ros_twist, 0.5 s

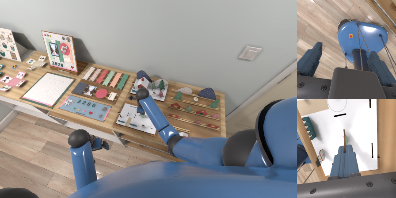R 490 -62 106, 0 4 -100, 87 -49 -2, 3. L 298 232 156, 0 -1 -100, 0 -100 1, 94. Base. Camera 97 -15 899, 53 -12 -84, -22 -98 0

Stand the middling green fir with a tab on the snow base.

right_twist: {linear: {x: -0.001, y: 0.004, z: -0.012}, angular: {x: -0.03, y: 0.01, z: 0.00}}
right_gripper: {position: 0.000}
left_twist: {linear: {x: 0.000, y: 0.000, z: 0.000}, angular: {x: 0.00, y: 0.00, z: 0.00}}
left_gripper: {position: 0.094}
cmd_vel: {linear: {x: 0.000, y: 0.000}, angular: {z: 0.000}}
